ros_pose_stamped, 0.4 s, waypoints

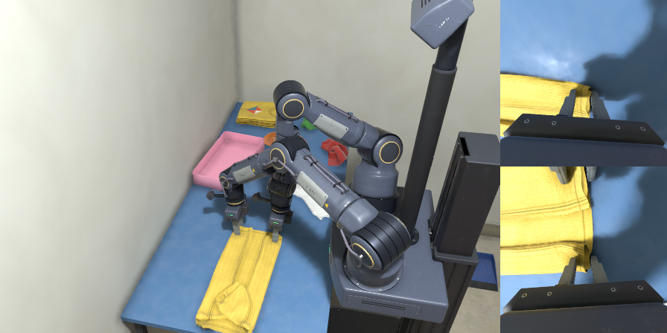R 368 -99 15, 8 7 -99, -4 -100 -8, 28. L 507 -107 15, -7 7 -99, -4 -100 -7, 28. Base. Camera 179 990 1159, 20 -77 -60, -97 -22 -3
right_pose: {position: {x: 0.3676, y: -0.0991, z: 0.0147}, orientation: {x: -0.998, y: 0.023, z: -0.039, w: 0.037}}
right_gripper: {position: 0.0276}
left_pose: {position: {x: 0.5074, y: -0.1074, z: 0.0150}, orientation: {x: -0.998, y: 0.020, z: 0.036, w: 0.036}}
left_gripper: {position: 0.0284}
base: {forward: 0.0000, left: 0.0000, turn_left: 0.000}

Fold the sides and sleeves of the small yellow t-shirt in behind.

right_pose: {position: {x: 0.3686, y: -0.0948, z: 0.0127}, orientation: {x: -0.998, y: 0.023, z: -0.040, w: 0.035}}
right_gripper: {position: 0.0207}
left_pose: {position: {x: 0.5061, y: -0.1016, z: 0.0130}, orientation: {x: -0.999, y: 0.020, z: 0.038, w: 0.034}}
left_gripper: {position: 0.0215}
base: {forward: -0.0002, left: 0.0001, turn_left: 0.000}
